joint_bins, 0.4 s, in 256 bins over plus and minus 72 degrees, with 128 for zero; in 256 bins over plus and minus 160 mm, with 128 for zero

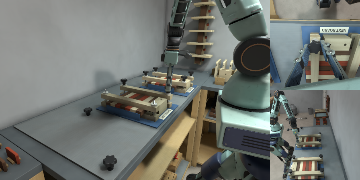R joints 5 24 -43 124 28 41 106, 325 -256 135, 3 1 -100, -13 99 1, 35. Torso joints 365. Base. Camera 147 590 401, 38 -87 -32, -92 -40 0

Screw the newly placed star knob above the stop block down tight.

112 138 107 127 145 136 193 47 128 128 128 128
